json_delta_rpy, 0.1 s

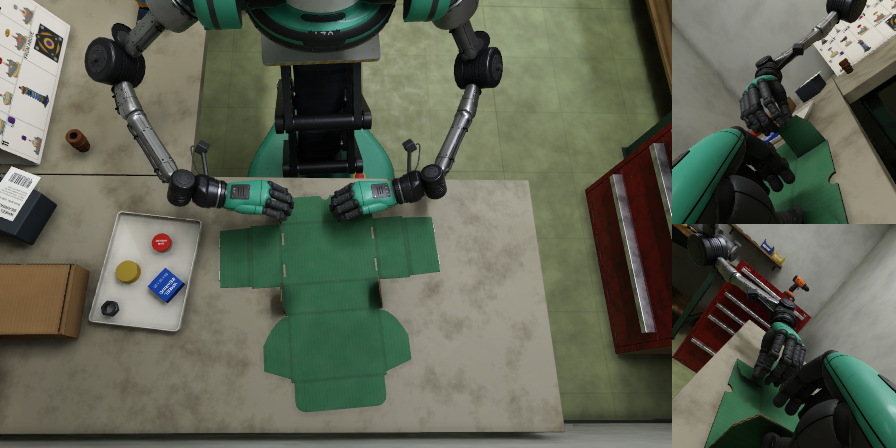R 407 -119 74, 4 52 -85, 7 85 52, 25, tips 15 26 125, 21 66 125, 4 66 125, -12 67 122, -28 69 109. L 406 25 36, 5 -57 -82, -8 81 -57, 22, tips 15 -29 124, 21 -66 126, 4 -66 125, -12 -66 122, -28 -69 109. Base. Camera 831 -54 1111, -33 5 -94, 7 100 3

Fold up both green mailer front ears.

{"right": {"position": {"x": 0.0, "y": 13.5, "z": -5.8}, "rotation": {"roll": 0.7, "pitch": 0.1, "yaw": 0.0}, "grip": 0.23, "thumb": {"thumb_x": -0.1, "thumb_y": 1.6, "thumb_z": -0.7}}, "left": {"grip": 0.34}}
